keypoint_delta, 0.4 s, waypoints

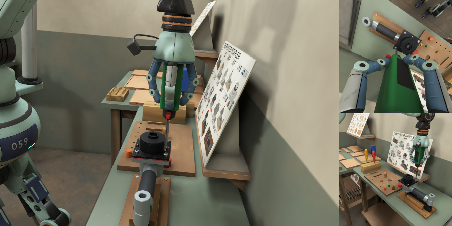R 16 186 545, 0 100 0, 7 0 100, 37, tips 0 -23 145, 25 13 146, -26 12 146. Base. Camera 466, 3 37 93, 100 -8 0

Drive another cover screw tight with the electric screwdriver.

R502509500501500515500500486t501523488i466482479m538485476 B500500500
